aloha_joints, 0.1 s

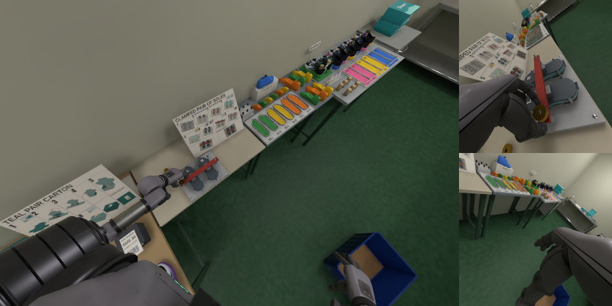R joints -51 58 134 2 -45 57, 296 -373 251, 0 0 -100, 100 0 0, 96, tips 15 -12 123, 26 105 124, 5 106 125, -16 106 122, -40 102 103. L joints -38 29 108 18 -32 10, 268 394 93, -1 -1 -100, -100 6 1, 22, tips 16 -21 124, 23 -72 125, 5 -44 72, -11 -40 65, -27 -37 58. Torso joints 657. Base. Head 32 64. Camera 213 33 949, 37 23 -90, 53 -85 0
[-0.659, 0.498, 1.888, 0.314, -0.565, 0.178, 0.23, 0.016, -0.021, 0.124, 0.023, -0.072, 0.125, 0.005, -0.044, 0.072, -0.011, -0.040, 0.065, -0.027, -0.037, 0.058, -0.893, 1.019, 2.331, 0.039, -0.778, 0.990, 1.00, 0.015, -0.012, 0.123, 0.026, 0.105, 0.124, 0.005, 0.106, 0.125, -0.016, 0.106, 0.122, -0.040, 0.102, 0.103, 0.657, 0.000, 0.000, 0.000, 0.557, 1.116]

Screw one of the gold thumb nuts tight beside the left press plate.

[-0.627, 0.309, 1.855, -0.202, -0.691, 0.781, 0.23, 0.016, -0.021, 0.124, 0.022, -0.071, 0.125, 0.005, -0.044, 0.073, -0.012, -0.040, 0.065, -0.027, -0.037, 0.059, -0.892, 1.019, 2.331, 0.040, -0.778, 0.990, 1.00, 0.015, -0.012, 0.123, 0.026, 0.105, 0.124, 0.005, 0.106, 0.125, -0.016, 0.106, 0.122, -0.040, 0.102, 0.103, 0.657, 0.000, 0.000, 0.000, 0.557, 1.116]
